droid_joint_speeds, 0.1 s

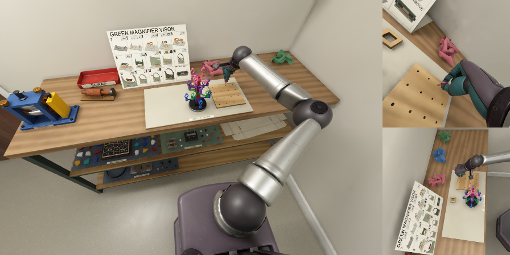R joints 52 76 88 72 -94 58 17, 714 -152 74, 2 -13 -99, 100 9 0, 0, tips 15 41 124, 17 51 125, 6 44 74, -10 40 65, -21 39 59. Torso joints 626. Base. Camera 15 142 641, 57 -8 -82, -13 -99 0

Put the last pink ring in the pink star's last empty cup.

[0.14, -0.30, 0.28, 0.37, 0.18, 0.26, 0.14, 1.00, 0.000, 0.000, 0.000, 0.000, 0.000, 0.000, 0.000, 0.000, 0.000, 0.000, 0.000, 0.000, 0.000, 0.000, 0.000, -0.001, 0.000, 0.000, 0.00]
